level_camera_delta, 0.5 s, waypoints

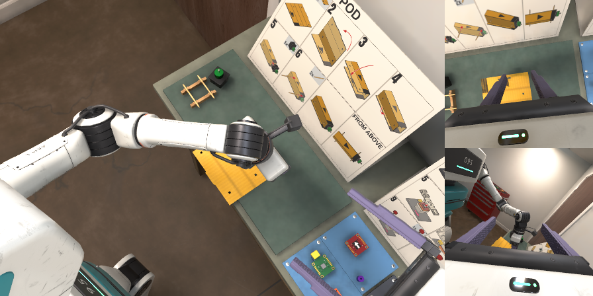R 140 617 81, -74 7 67, 58 -43 69, 128. L 97 885 291, 30 93 21, 56 1 -83, 68. Base. Camera 940, -3 94 33, 100 3 0

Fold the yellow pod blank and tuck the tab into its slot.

R500500500 L465495477509534500500 B500500500
